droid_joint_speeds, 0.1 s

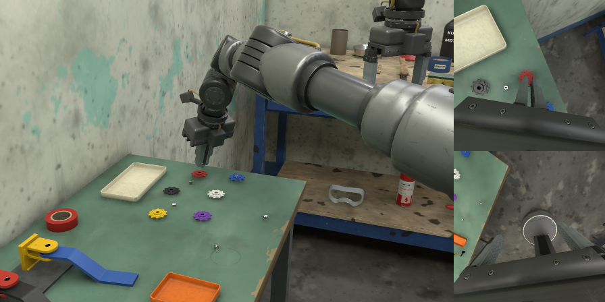R joints 137 -8 -110 87 -64 48 -172, 455 47 267, 0 0 -100, 0 -100 0, 110. L joints 98 15 -124 42 -57 17 133, 772 306 42, 34 4 -94, 14 -99 1, 7. Torso joints 623. Camera -227 740 523, 82 -41 -39, -44 -90 1

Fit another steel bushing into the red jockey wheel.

[0.00, 0.00, 0.00, 0.00, 0.00, 0.00, 0.00, 0.00, -0.07, -0.06, -0.05, -0.19, 0.04, 0.09, -0.06, 0.94, 0.000]
